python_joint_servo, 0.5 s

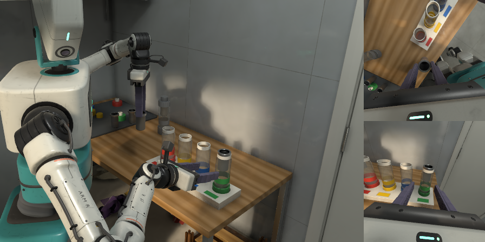R joints 37 54 -68 133 -6 -43 -115, 488 -64 979, 79 53 -31, 56 -83 0, 68. L joints 98 60 -70 130 -69 108 56, 315 232 1078, -1 0 -100, -30 -95 0, 43. Torso joints 385. Camera 187 -981 1547, 21 90 -38, 98 -22 4
right.servo_j([0.643, 0.942, -1.179, 2.318, -0.109, -0.744, -2.013])
right.gripper.move(0.068)
left.servo_j([1.714, 1.041, -1.230, 2.263, -1.199, 1.879, 0.982])
left.gripper.move(0.043)
torso.move(0.385)

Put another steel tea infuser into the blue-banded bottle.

right.servo_j([0.643, 0.943, -1.179, 2.317, -0.109, -0.742, -2.013])
left.servo_j([1.915, 0.654, -1.442, 1.909, -1.190, 1.788, 1.005])
left.gripper.move(0.032)
